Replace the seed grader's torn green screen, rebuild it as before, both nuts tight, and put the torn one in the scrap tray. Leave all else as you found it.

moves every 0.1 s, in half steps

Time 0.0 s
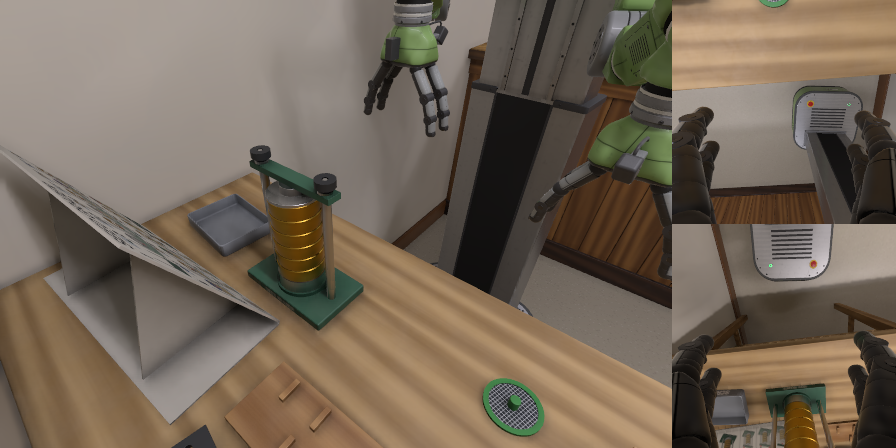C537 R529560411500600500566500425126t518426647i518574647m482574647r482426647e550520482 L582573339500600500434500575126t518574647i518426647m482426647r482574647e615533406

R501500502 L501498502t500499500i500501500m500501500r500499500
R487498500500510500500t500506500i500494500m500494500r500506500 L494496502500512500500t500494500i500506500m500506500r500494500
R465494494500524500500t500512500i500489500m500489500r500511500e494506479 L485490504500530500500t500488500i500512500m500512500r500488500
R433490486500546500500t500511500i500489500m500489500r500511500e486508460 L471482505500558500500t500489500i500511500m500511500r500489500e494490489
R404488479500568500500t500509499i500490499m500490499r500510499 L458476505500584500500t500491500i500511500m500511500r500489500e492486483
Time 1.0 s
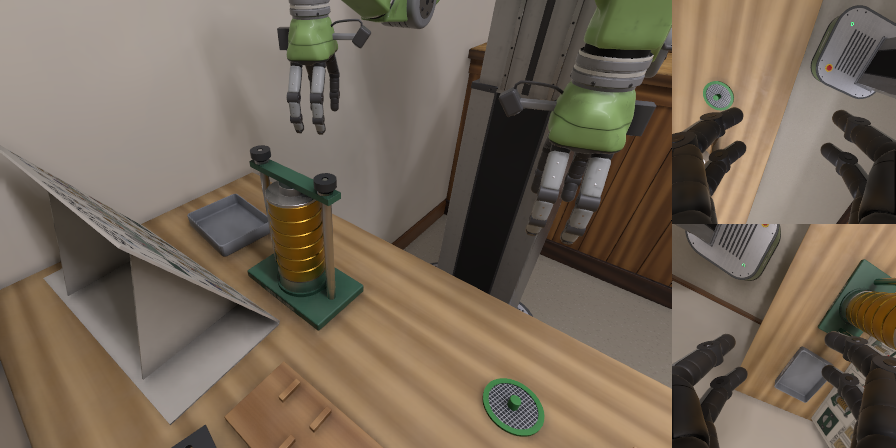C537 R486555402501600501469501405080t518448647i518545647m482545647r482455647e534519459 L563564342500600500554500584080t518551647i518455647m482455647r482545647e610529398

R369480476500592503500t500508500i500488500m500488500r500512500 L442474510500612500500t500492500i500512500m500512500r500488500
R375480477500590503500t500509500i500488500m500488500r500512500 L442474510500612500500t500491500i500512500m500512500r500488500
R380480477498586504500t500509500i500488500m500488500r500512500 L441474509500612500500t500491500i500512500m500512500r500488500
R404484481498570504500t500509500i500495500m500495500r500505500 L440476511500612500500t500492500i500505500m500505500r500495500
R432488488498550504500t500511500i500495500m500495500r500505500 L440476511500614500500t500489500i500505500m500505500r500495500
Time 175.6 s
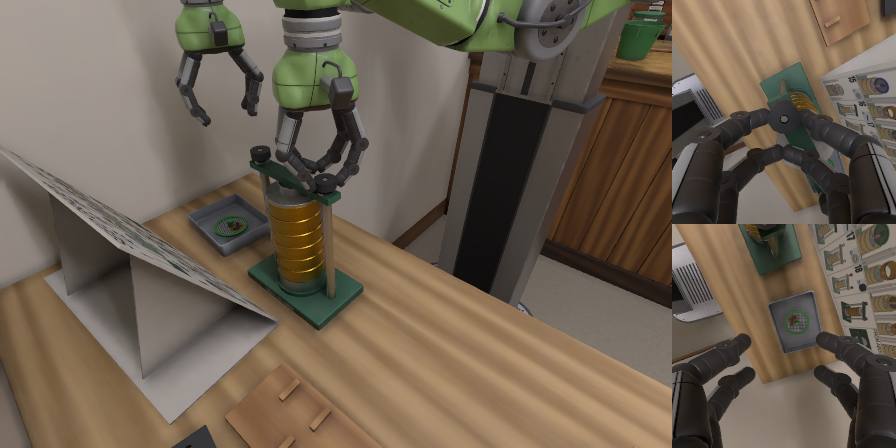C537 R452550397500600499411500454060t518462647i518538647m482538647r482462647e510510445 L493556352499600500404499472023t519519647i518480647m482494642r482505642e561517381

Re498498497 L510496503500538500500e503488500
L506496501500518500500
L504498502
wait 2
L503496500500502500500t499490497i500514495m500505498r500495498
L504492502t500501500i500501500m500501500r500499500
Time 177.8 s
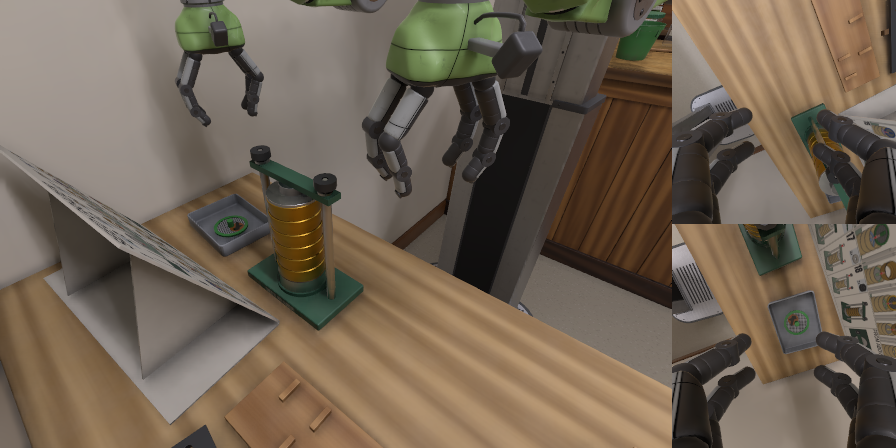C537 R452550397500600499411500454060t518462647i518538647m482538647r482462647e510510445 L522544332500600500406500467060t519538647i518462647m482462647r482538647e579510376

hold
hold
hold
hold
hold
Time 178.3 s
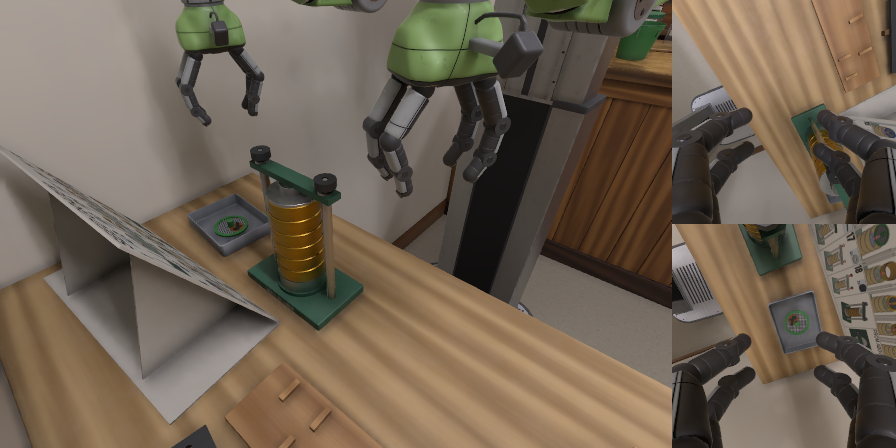C537 R452550397500600499411500454060t518462647i518538647m482538647r482462647e510510445 L522544332500600500406500467060t519538647i518462647m482462647r482538647e579510376

hold
hold
hold
hold
hold
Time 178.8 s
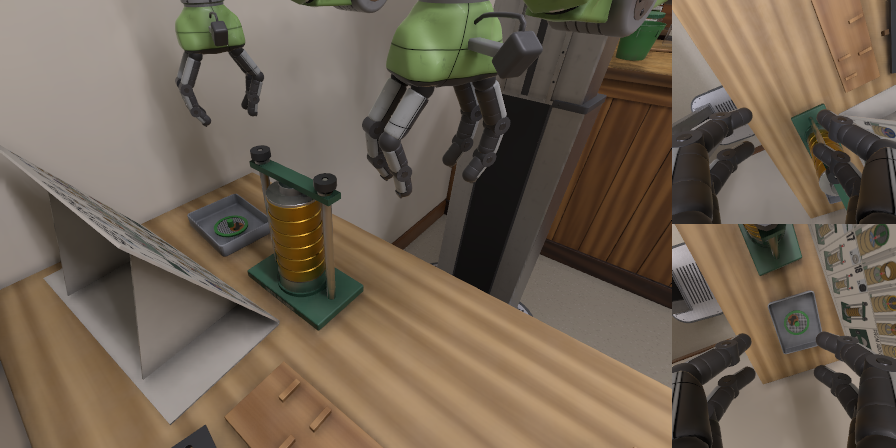C537 R452550397500600499411500454060t518462647i518538647m482538647r482462647e510510445 L522544332500600500406500467060t519538647i518462647m482462647r482538647e579510376

done
